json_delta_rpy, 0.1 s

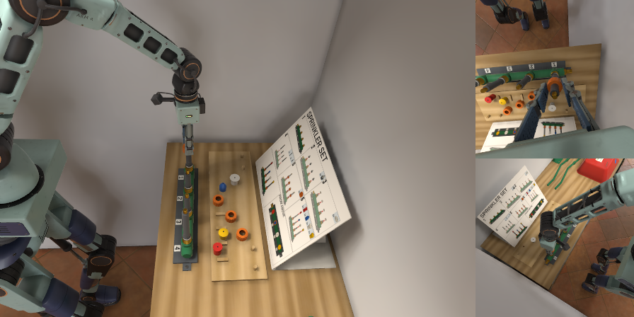R 456 201 169, 0 0 -100, -18 98 0, 34. Base. Camera 507 -563 912, 10 69 -72, 100 -6 8

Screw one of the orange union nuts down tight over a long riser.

{"arm": {"position": {"x": 0.4, "y": 0.5, "z": -15.2}, "grip": 0.00}}
